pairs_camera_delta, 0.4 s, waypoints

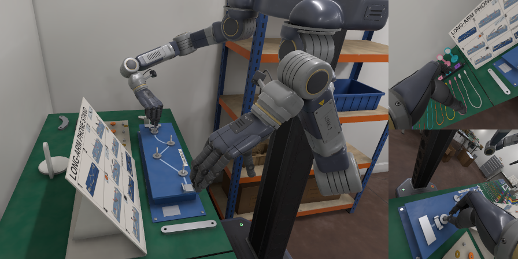R -161 -30 1140, -2 90 44, 79 28 -55, 0, tips 15 37 125, 16 54 126, 7 44 68, -10 41 61, -22 40 55. L 59 90 552, -6 88 47, 97 -7 25, 96, tips 15 12 123, 21 -106 124, 4 -106 125, -13 -107 122, -28 -104 102. Base. Camera 613, 6 -88 -47

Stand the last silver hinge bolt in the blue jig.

R: position x=-1 y=+3 z=+1 thumb thumb_x=+1 thumb_y=+6 thumb_z=-2 index index_x=+1 index_y=-7 index_z=-2 middle middle_x=+0 middle_y=+0 middle_z=+0 ring ring_x=+0 ring_y=+0 ring_z=+0 little little_x=+0 little_y=+0 little_z=+0 | base forward=+0 left=+0 turn_left=+0.0
